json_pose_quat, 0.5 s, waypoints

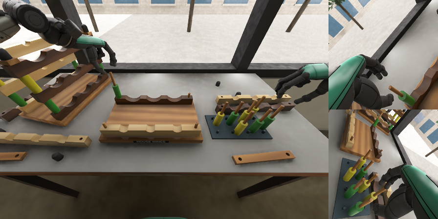R 507 -427 936, 9 15 -99, 46 87 17, 40, tips 15 19 124, 24 75 125, 6 74 125, -10 41 66, -22 39 59. L 643 221 977, 16 -10 -98, -88 43 -19, 40, tips 15 -19 124, 23 -74 125, 6 -75 126, -10 -41 66, -22 -39 59. Base. Head 0 30. Camera 201 0 1185, 70 0 -71, 0 -100 0
{"right": {"position": [0.507, -0.427, 0.936], "rotation": [0.025, 0.239, 0.967, 0.083], "gripper": 0.040, "thumb": [0.015, 0.019, 0.124], "index": [0.024, 0.075, 0.125], "middle": [0.006, 0.074, 0.125], "ring": [-0.010, 0.041, 0.066], "little": [-0.022, 0.039, 0.059]}, "left": {"position": [0.643, 0.221, 0.977], "rotation": [0.044, -0.528, 0.844, -0.086], "gripper": 0.040, "thumb": [0.015, -0.019, 0.124], "index": [0.023, -0.074, 0.125], "middle": [0.006, -0.075, 0.126], "ring": [-0.010, -0.041, 0.066], "little": [-0.022, -0.039, 0.059]}, "base": [0.000, 0.000, 0.000], "head": [-0.003, 0.532]}

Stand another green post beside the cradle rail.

{"right": {"position": [0.500, -0.429, 0.926], "rotation": [0.019, 0.223, 0.971, 0.088], "little": [-0.021, 0.039, 0.059]}, "left": {"little": [-0.021, -0.040, 0.059]}, "head": [-0.004, 0.531]}
